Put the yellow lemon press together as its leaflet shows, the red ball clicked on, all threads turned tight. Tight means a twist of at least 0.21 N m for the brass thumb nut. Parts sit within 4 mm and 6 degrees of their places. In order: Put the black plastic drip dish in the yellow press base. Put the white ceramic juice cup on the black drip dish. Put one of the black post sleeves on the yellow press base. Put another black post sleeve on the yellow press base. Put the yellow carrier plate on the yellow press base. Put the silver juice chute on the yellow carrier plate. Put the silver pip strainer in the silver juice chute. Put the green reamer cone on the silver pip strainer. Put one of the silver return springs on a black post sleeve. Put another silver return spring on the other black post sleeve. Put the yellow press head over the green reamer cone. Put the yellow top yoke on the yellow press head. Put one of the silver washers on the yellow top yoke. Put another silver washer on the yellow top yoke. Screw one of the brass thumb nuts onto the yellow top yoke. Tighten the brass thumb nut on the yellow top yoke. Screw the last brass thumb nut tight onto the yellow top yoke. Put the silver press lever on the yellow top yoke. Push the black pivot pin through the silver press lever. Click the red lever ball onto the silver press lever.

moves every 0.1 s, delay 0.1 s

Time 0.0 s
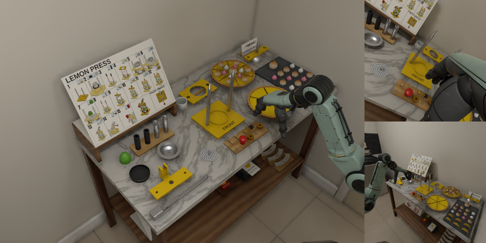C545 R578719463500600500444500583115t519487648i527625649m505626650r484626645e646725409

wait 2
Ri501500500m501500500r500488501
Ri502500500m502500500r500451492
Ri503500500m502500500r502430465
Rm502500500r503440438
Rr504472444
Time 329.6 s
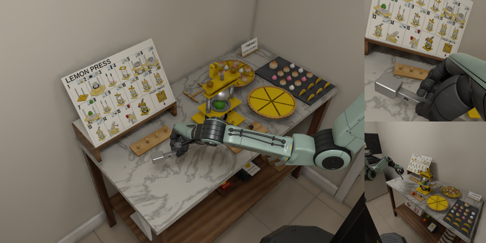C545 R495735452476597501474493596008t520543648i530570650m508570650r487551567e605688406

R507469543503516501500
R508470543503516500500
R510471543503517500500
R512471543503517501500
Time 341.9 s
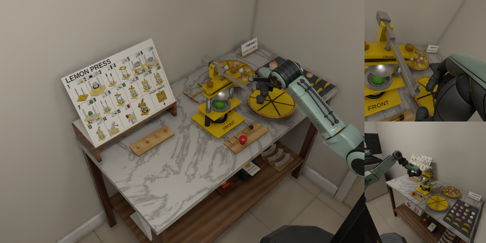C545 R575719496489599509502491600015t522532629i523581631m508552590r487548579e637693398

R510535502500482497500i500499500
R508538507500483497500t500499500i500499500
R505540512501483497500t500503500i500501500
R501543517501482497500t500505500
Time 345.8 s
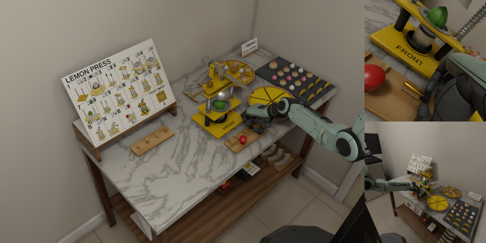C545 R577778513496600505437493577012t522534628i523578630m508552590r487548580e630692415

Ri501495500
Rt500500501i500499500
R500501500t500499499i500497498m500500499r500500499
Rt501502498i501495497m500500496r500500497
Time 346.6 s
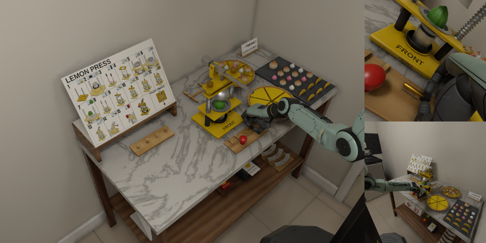C545 R577779513496600505437493577006t522537627i524573629m508552585r487548576e630692415

Rm500500496r500500497
Rt500506498m500500496r500501497
Rm500500496r500501497
R500502499
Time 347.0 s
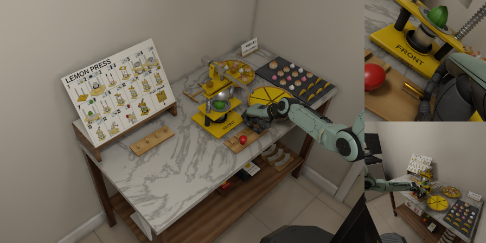C545 R577779513496600505437493577005t522538627i524572630m508552580r487549572e630692415

Rm500501497r500501497
R500501500
R500501500
Rt501506499m500501499r500502498
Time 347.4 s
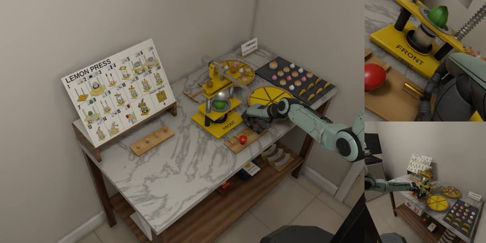C545 R577779513496600505437493577006t522538627i524573630m508553576r487550569e630692415

hold
hold
R500495500
R500490500
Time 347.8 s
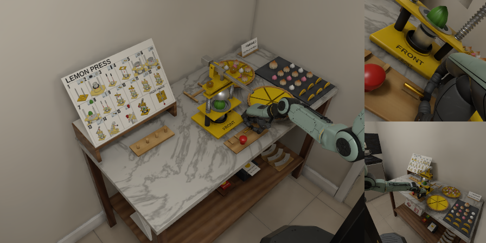C545 R577778513496600505437494577006t522538628i524573630m508554576r487552567e630692415

R500485500
R500481499
R500480500
R500480500
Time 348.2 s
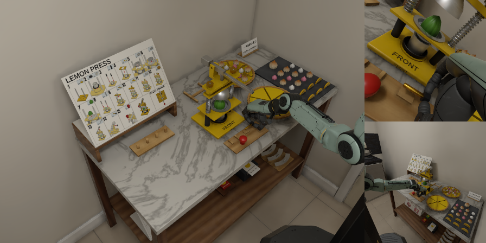C545 R577770513496600506437493577006t522538628i524572630m508554576r487552567e631692412

R499477501500500501500
R498473503501500502500
R497466506504500503500
R496459509506500505500
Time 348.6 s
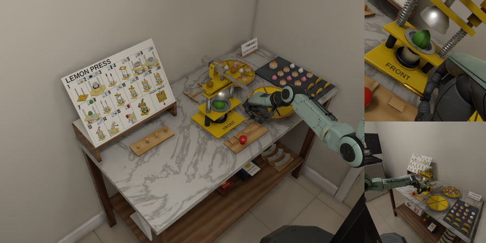C545 R576758515493599509437489577006t522538628i524572630m508554576r487552567e632692409

R494455512508500507500
R493453515509500508500
R492452516509500507500
R490453518508500506500
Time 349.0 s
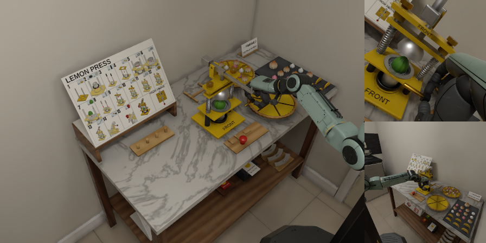C545 R573737521483596521439473575006t522538628i524572630m508554576r487552567e632692408

R486455520505499505500
R483458523503499503500
R479463528499500499500
R475468531495500496500
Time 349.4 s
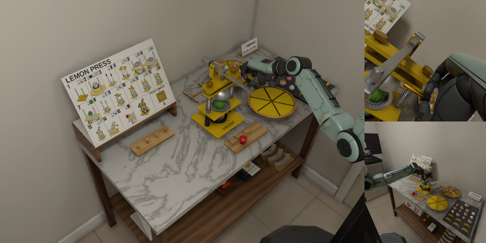C545 R566719531480595525440467573006t522538628i524572630m508554576r487552567e628691419

R472474533492499494500
R472481533491499493500
R471490531491499492500
R471500528491498492500
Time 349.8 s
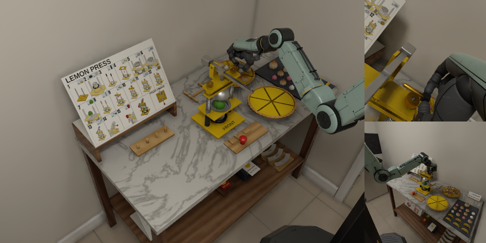C545 R554711545489599512436484575006t522538628i524572630m508554576r487552567e616682443

R475504519493498494500t502507496i501494498
R482503505
R490502497500500499500
R497500496
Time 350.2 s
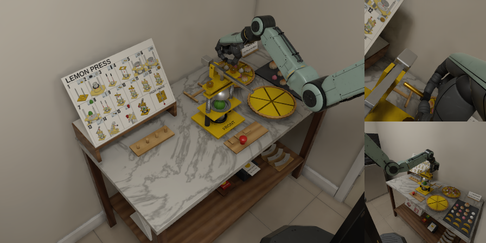C545 R546713550495600505434493575006t523538627i524573631m508554576r487552567e609675452

Rt500506498
hold
hold
hold
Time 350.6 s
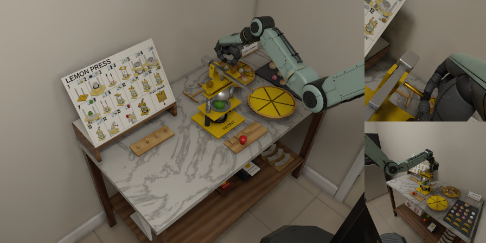C545 R546713549495600505434493575006t523539628i524573631m508554576r487552567e609676451

hold
R500499498499500501500
R499499498498500502500
R497500498
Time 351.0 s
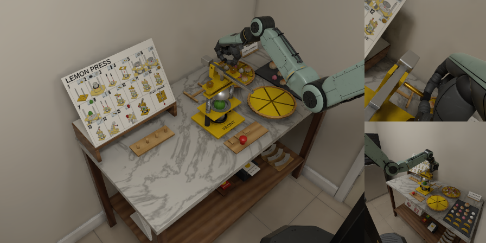C545 R545712549494600504434493575006t523539628i524573631m508554576r487552567e610676452

R496500497
R496500496
R496500496
R496500496
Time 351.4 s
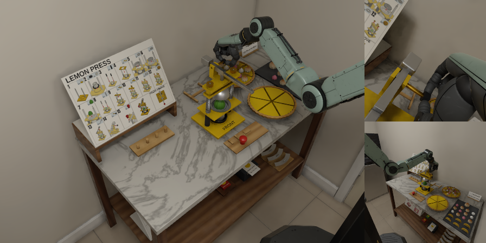C545 R544713547494600504434493575006t523539628i524573631m508554576r487552567e609676451

R496499496
R495499496
R495500496
R496500496
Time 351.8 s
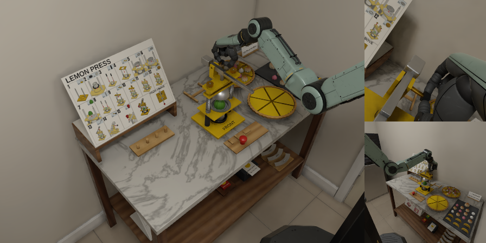C545 R542713546494600504434493575006t523539628i524573631m508554576r487552567e608676450

R496500496
R496500496
R496500496
R496500496
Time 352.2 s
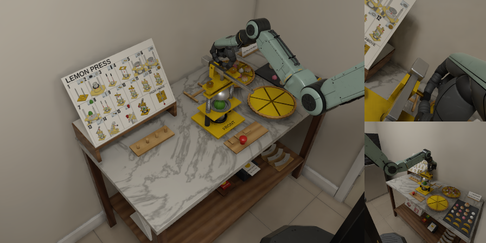C545 R540713544493600504434493575006t523539628i524573631m508554576r487552567e608677449

R496500496
R496500496
R497500497
R497500497
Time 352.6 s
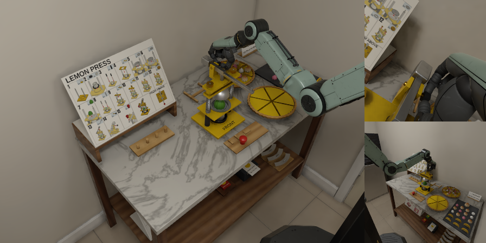C545 R538713543494600504434493575006t523539628i524573631m508554576r487552567e607677448

R497500497
R497500497
R497500497
hold
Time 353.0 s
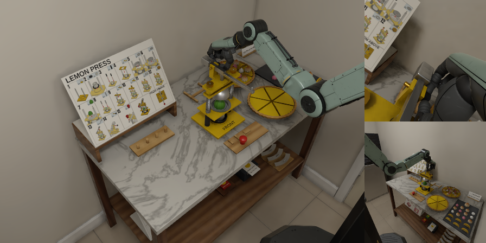C545 R537713542494600504434493575006t523539627i524573631m508554576r487552567e607677448

hold
Rt500505499
Rt500502499i500497498
Rt500500499i500500501
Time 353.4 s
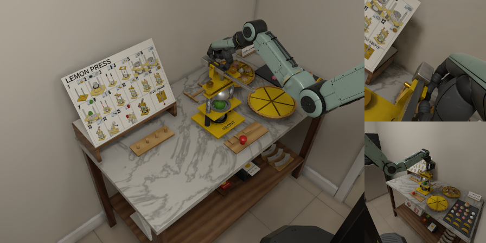C545 R537713542493600504434493575006t523538628i524573631m508554576r487552567e607677448

Rt500499500i500501500
hold
Rt500499500i500501499
Rt500498500i500502500
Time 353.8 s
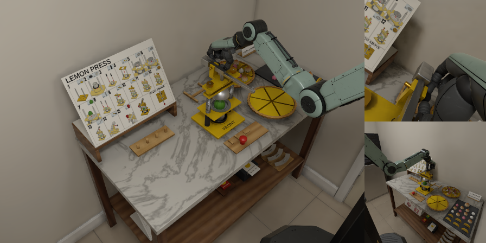C545 R537713541493600504434493575008t522537628i524575631m508554576r487552567e607677448

Rt501495500i500504499
Ri500504500
Rt500498500i499504500
Rt500501500
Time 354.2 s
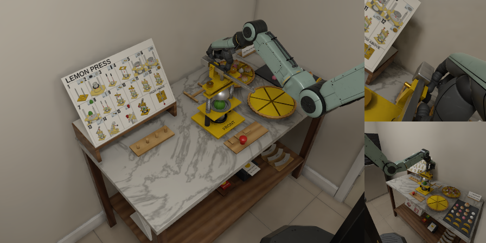C545 R537713541493600504434493575015t523532628i523578631m508554576r487552567e607677448

hold
Ri500501500
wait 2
R503500503i500499500
R507498507
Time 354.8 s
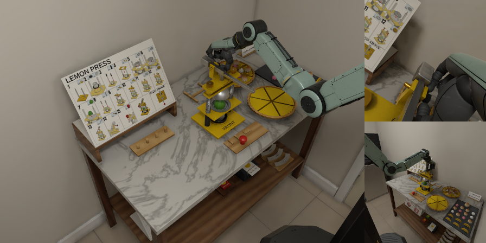C545 R538713542493600504434493575014t523534628i523579631m508554576r487552567e607677448

R510492509i499500500m500499503r500499502
R511484509t499500501i500501500m500498508r500497507
R507476506i500501500m500498509r500497509
R503472503i500499500m500499509r500498508
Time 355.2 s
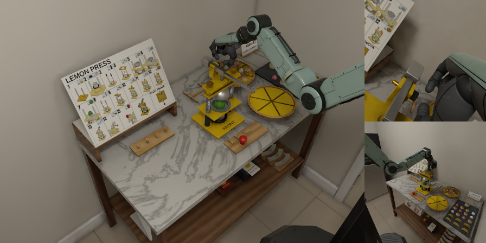C545 R541706545493600504434493575013t522534628i523580631m508552583r487549573e608675451

R501477501i500499500m500500506r500499506
R501485500
R501492500m500501502r500500502
hold
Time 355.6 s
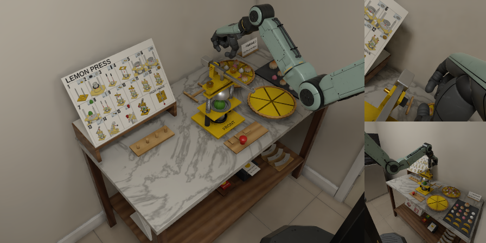C545 R541699545493600504434493575013t522534629i523579631m508552588r487548579e607674453

hold
Rm500500501
hold
Rt500496505i500504505m500500505
Rt500484515i499518516m499506526
Rt502467520i501535519m498533551
